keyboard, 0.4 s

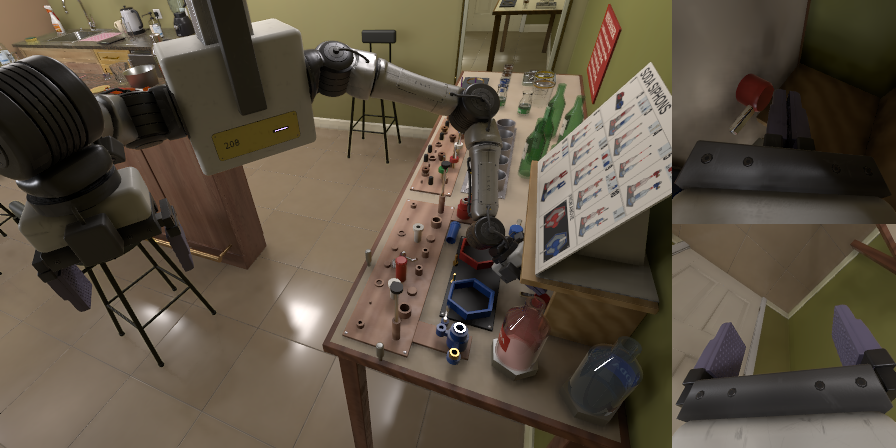R -244 266 263, 0 100 0, 90 0 44, 94. L 410 705 552, 65 49 -59, 37 -87 -32, 2. Base. Camera 751, -7 65 76, 99 10 0

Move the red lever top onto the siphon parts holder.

L> d15 f9 s15 i1 q2 z4
